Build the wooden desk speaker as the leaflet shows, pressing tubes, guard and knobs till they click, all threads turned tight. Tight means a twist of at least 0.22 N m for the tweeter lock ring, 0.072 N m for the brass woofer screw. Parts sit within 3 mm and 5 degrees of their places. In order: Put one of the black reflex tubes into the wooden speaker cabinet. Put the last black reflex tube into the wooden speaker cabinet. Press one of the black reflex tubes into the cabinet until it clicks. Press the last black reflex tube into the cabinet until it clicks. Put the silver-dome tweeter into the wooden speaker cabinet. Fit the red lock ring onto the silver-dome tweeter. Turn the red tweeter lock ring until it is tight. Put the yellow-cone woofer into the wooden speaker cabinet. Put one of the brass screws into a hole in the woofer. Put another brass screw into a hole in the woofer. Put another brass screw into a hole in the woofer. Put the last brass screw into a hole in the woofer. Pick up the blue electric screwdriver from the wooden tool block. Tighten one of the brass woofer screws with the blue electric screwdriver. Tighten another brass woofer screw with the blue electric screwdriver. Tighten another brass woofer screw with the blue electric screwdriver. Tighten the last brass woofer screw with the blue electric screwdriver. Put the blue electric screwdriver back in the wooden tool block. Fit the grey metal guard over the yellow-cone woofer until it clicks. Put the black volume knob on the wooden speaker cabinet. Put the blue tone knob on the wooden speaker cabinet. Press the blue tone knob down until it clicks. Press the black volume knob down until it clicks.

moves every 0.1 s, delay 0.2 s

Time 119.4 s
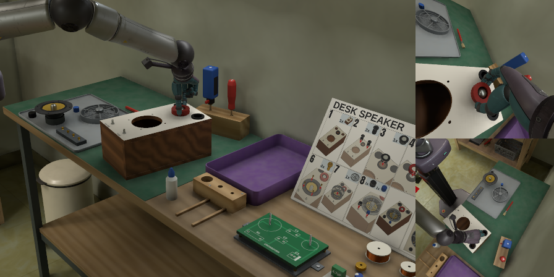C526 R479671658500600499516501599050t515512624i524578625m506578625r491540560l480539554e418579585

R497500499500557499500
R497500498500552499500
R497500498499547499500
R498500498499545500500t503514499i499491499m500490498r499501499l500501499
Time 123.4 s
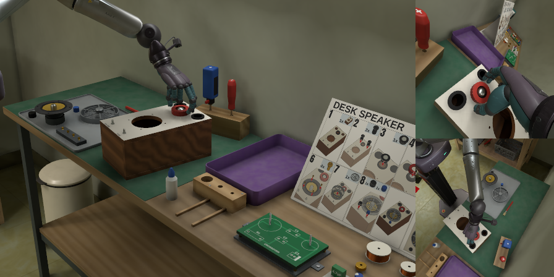C526 R479670658499600500578501437067t515506625i524588625m507588626r490540566l479539559e377578679

R500498500500452499500
R500497501501455499500
R501495502501456499500
R501496501502456499500
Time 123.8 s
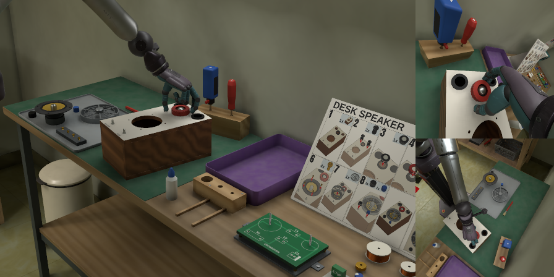C526 R478672658499600499600502504067t515506625i524588625m507588626r490540566l479539559e392554656

R502496501502455499500
R502496500502453500500
R502496500502448500500e524549396
R502497499502443500500e519563413
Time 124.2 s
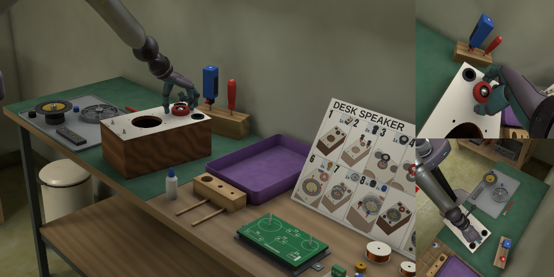C526 R478672659499600499584502554067t515506625i524588625m507588626r490540566l479539559e407550617

R502498498502439499500
R501499497502437499500
R500500497501437500500
R499501498501439501500
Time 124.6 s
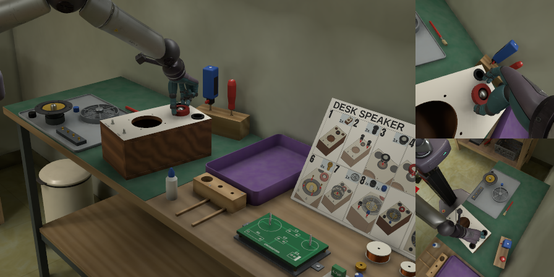C526 R479671659500600499530501595067t515506625i524588625m507588626r490540566l479539559e415569587

R498500499501456501500
hold
hold
hold
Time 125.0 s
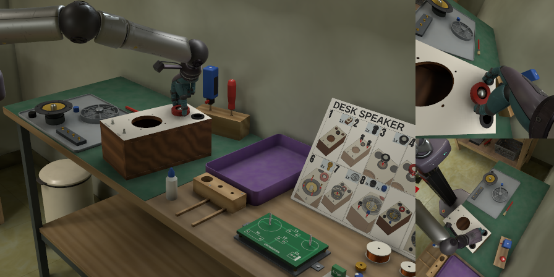C526 R479671659500600500469500595067t515506625i524588625m507588626r490540566l479539559e420588591

hold
R499500500500500500500
hold
Rt500504500i500495500m500495500
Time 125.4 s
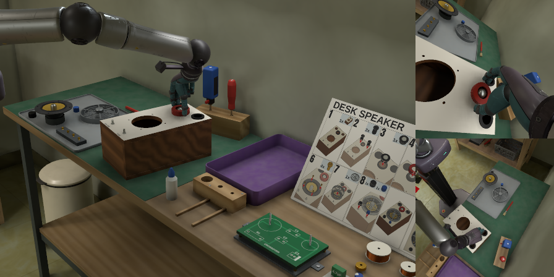C526 R479671658500600500464500593067t515506625i524588625m507588626r490540566l479539559e421589593

hold
Ri500495500m500495500
Rt500504500i500495500m500495500
Ri500495500m500495500
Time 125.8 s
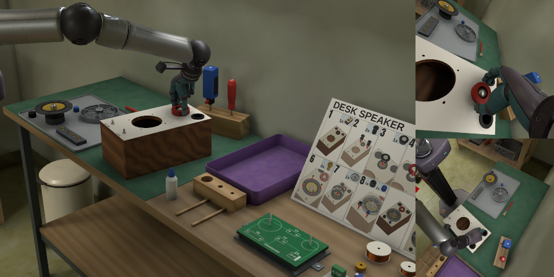C526 R479671658500600500463500593060t515509625i524584625m507584626r490540566l479539559e421589593

Rt500504500i500495500m500495500
Rt500499500i500495500m500494500
Rt500502500i500499500m500498500
Rt500508499i500497500m500497499r500500498l500500499
Rt501515498i499495499m499495498r500500497l501500497
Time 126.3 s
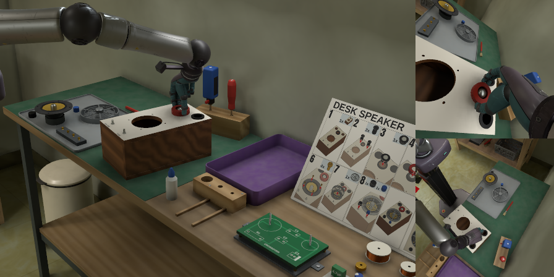C526 R479671658500600500463500593053t515511625i524579625m507579626r490540566l479539559e421589593

R499499500500510500500t501515498i499494499m499494498
R499499500500530500500t501516498i499491499m500491498r500500497
R499499500500549500500r500500497l501500497
R498499500500560500500
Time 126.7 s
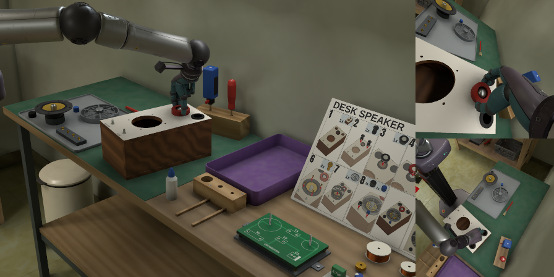C526 R479671658500600500469500595050t515513624i524579625m506578625r490540563l479539557e421589592

R498500500500563500500r500500497
R498501500500564500500r500500497l500500498
R497501499500562500500
R497501498500556499500
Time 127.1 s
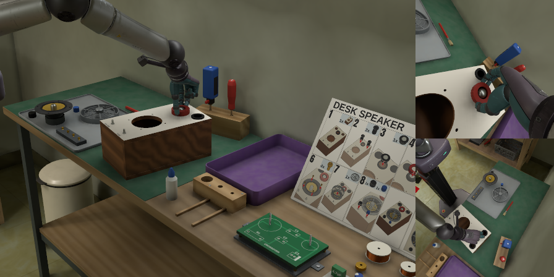C526 R479671659499600499538501592050t514513624i524578625m507577625r491540560l480539554e416573585

R497501498500550499500t504515499r499501498l500501499
R498500498499547500500
R498500498499545500500
R498500498499544500500r500502499l500501499
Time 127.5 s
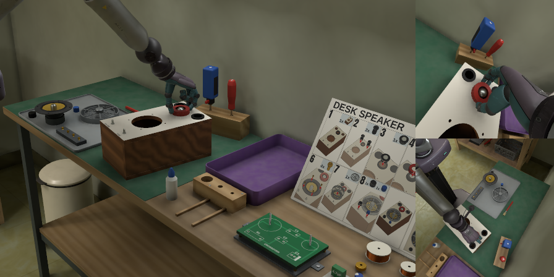C526 R479672658500600501587500548050t513514624i524579625m507578625r490540558l479540552e410552610

R497501499499544500500
R498500499499546500500e443547611
R498500500498549500500
R498499500498554500500e451577578
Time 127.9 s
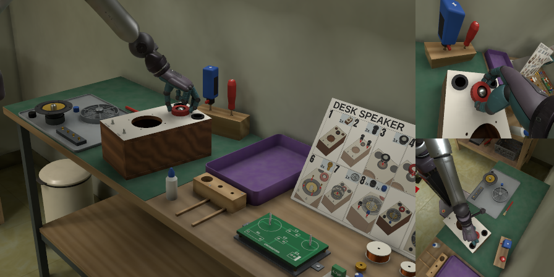C526 R479672658499600501600501496050t517514625i524580625m507578625r490542556l478541551e395552649

R498499502498556500500
R498499501498541499500
R498500501499522499500
R497500499t509514499m498490498r500501499l500501500
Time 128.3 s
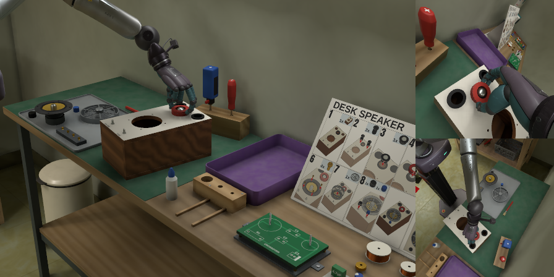C526 R479671658499600501578501438049t511514624i524577625m508578625r490542556l478541551e379574677

Rt511514499
hold
hold
hold
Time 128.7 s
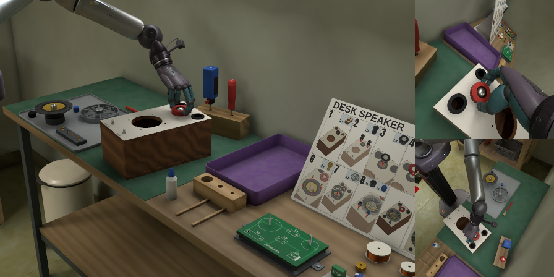C526 R479671658500600500571500430048t512515624i525577625m506578626r490543556l478542551e377581680

R499500501500520501500t511514498i497492499
R499500501500536501500
R499501501500535500500
R499501500500520500500
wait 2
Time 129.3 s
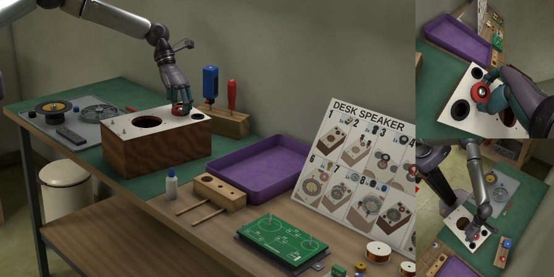C526 R479671658500600500548500412048t512514624i524577625m506578625r490543556l478542551e380588680

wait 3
Rt506507499i499496499m500496499
Rt500501500i500500501m500499500
Rt500498500i500502500m500502500
Rt501496500i500504500m500504500
Rt503490500i499510499m500510500r500499502l500499501
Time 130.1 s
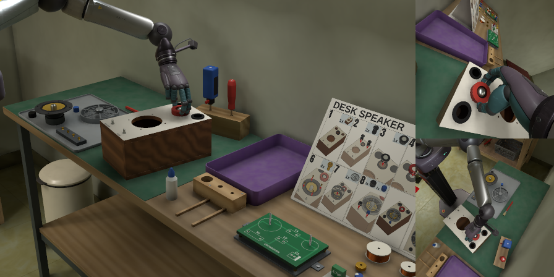C526 R479671658500600500543499410049t510514624i525578625m507578625r490543556l478542551e380589679

Rt503492500i499510499m499511499r500497503l501498505
R500499499t503495501i499506500m499507500r500498506l500499503
Rt502500500i500501500m500501500r500499504l501499506
Rt502501500
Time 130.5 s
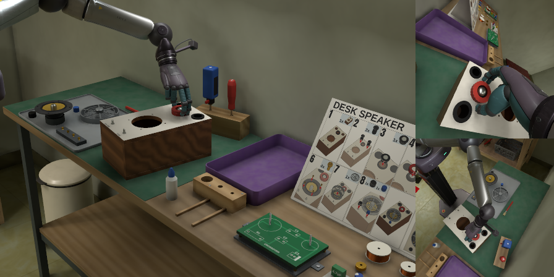C526 R479672658500600500542500409066t512506624i524587625m507587625r490542557l478541552e381589679

Ri500499500r500501504l501499504
hold
Rr500500502
R500496499r500500502
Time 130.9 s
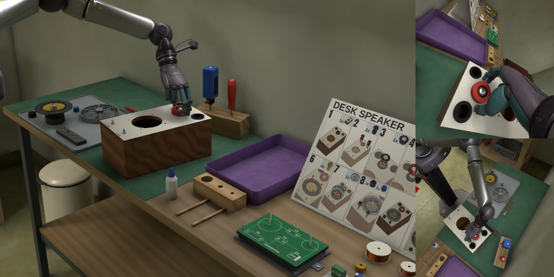C526 R479671658500600500542500409068t515506624i524588625m507588625r490541562l479540558e381589679

R499490499r500499501
R499486499
R499485499r500499501
R500489499
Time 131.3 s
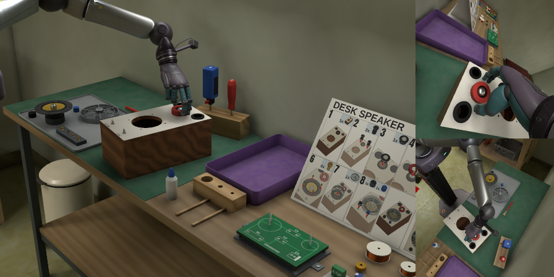C526 R479670658500600500542500409067t515506624i524588625m507588625r490541565l479539559e381589679

hold
hold
R499499498
hold
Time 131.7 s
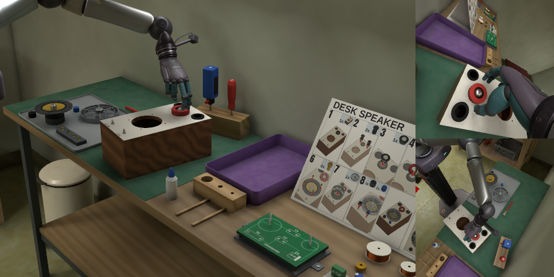C526 R479666658500600500542500409067t515506624i524588625m507588625r491540566l479539559e380586679

hold
Ri499501500m500499500
Rt500496501i498505501m499487496
Rt500489500i495512500m498467481
Rt500485499i493515499m499460463
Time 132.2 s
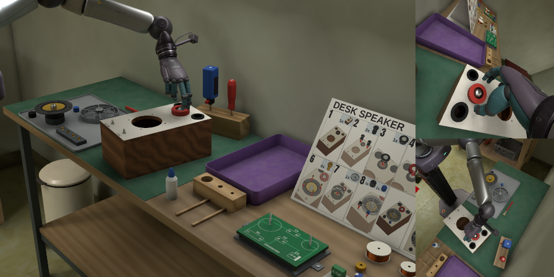C526 R479666658500600500542500409067t515506624i524588625m507588625r491540566l479539559e380586679

Rt500486498i493512498m501470460
Rm501487471
hold
Rm500499493
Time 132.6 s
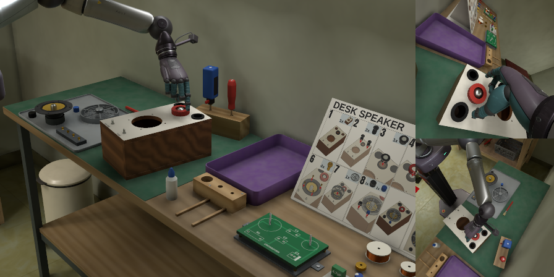C526 R479666658500600500542500409069t515491624i517604624m505547591r491540566l479539559e380586679

Rm500500495
hold
hold
hold
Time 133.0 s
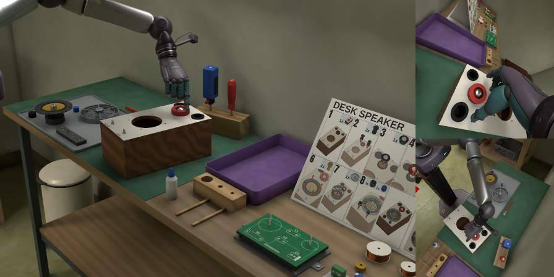C526 R479666658500600500542500409071t515487623i515604624m506543576r491540566l479539559e380586679

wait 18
R497492500500495500500t500514501i500492501
R493484502500489500500t500517501i500488501
R484480506500483500500t500515501i500488501
R476483509500480500500t500513500i500494499
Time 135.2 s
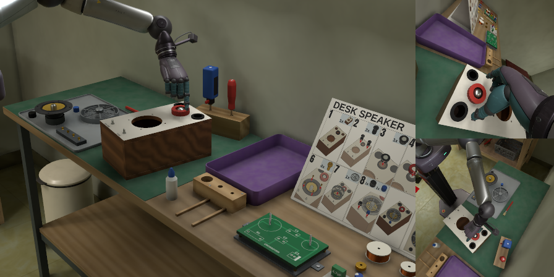C526 R478665658500600500545500411062t515494624i515599626m506544574r491540566l479539559e380585679

R470489512500478500500t500513500i500492499
R468494513500478500500t500512500i500490499
R466499514500478500500t500511500i500489500e465477507
R466502513500478500500t500510500i500488500
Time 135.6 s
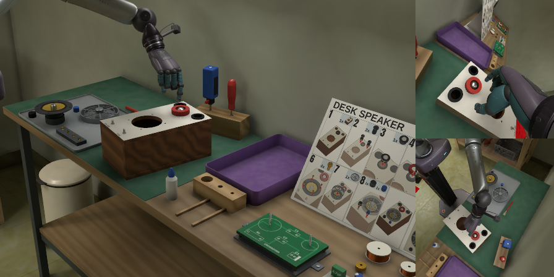C526 R472660661500600500563500422042t515510624i515589626m506544574r491540566l479539559e370575682

R466504513500477500500t500508500i500488500
R467505513500477500500t500501500i500496500r500500499
R467506514500477500500t500501500i500496500r499500500
R467506513500478500500t500501500i500496500
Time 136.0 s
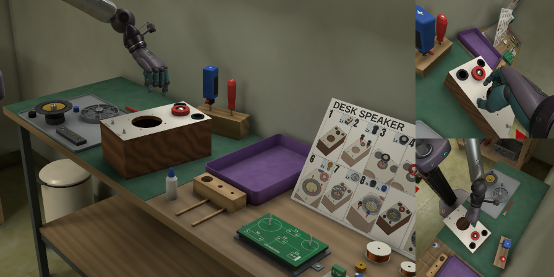C526 R458661667500600500584500445020t515523624i515573625m506543574r491540566l479539559e358566684

R467506513500478500500t501508498i501490498m500500498r500501498l500500499
R467506513500478500500t500502500i500497500m500500501r500501500l500500501
R467506513500477500500t501507499i501494499m500500499r500501499l500500499
R467506513501478499500t500499500i500501500m500500501r500500501l500500501
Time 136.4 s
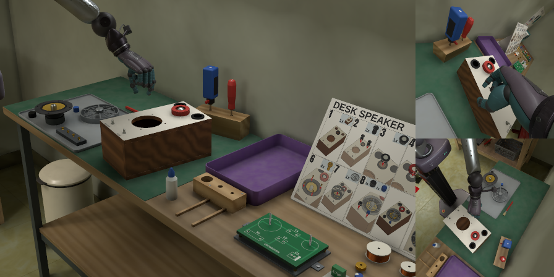C526 R448663671500600500594500467016t515524624i515569625m506543573r490540566l479539559e352556681

R466507513502480497500t500498501i500502501m500500501
R464507514505483494500i499504501
R462508514509489490500
R463507512512494487500t500499500
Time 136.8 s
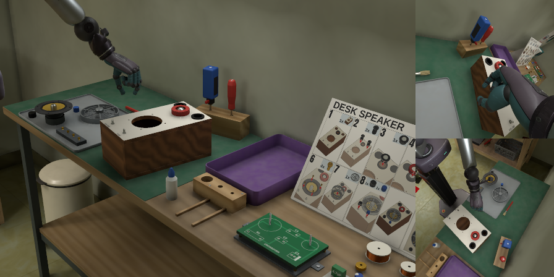C526 R435665677502600501600498495014t515526624i516568625m506543574r490540566l478539560e350547675

R464507511514498484500
R464507511515500483500
R464508510516500483500
R465508510516500483500
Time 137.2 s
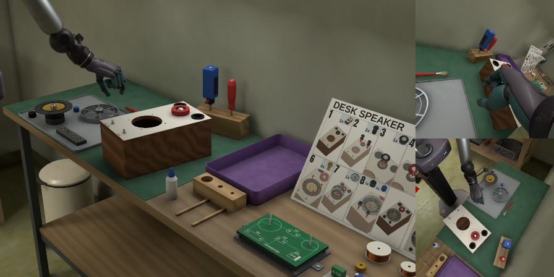C526 R424668682515598513599485502016t515525624i515569626m506543574r490540566l478539560e344547676

R466508510515500483500
R466507511515500483500
R465508511515500483500e452548514
R465508511515500483500
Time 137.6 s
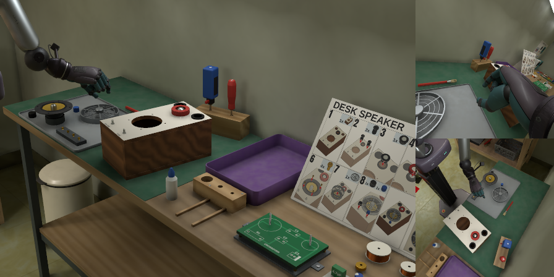C526 R411671688537587533593462496017t515524624i515569626m506543574r490540566l478539560e331558684

R465509511515500483500
R465509512515500484500
R464509512513500492500
R463509514509499501500
